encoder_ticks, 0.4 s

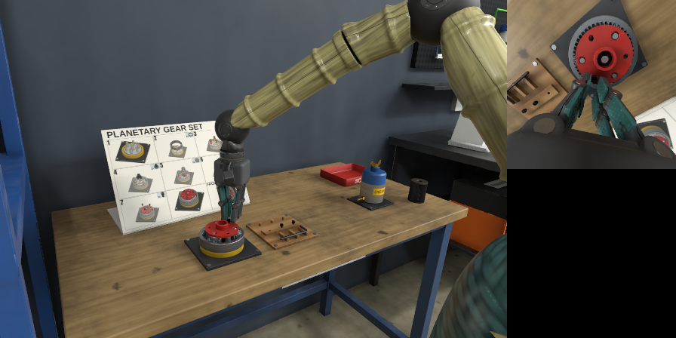R joints 143 7 24 95 -24 -55 87, 769 -71 81, 0 0 -100, 83 56 0, 14. Torso joints 470. Base. Camera 66 376 473, 77 -56 -31, -58 -81 3
3676,2126,2324,3130,1774,1424,3033,14,470,0,0,2048

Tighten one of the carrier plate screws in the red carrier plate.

3640,2173,2392,3114,1688,1387,2768,0,470,0,0,2048
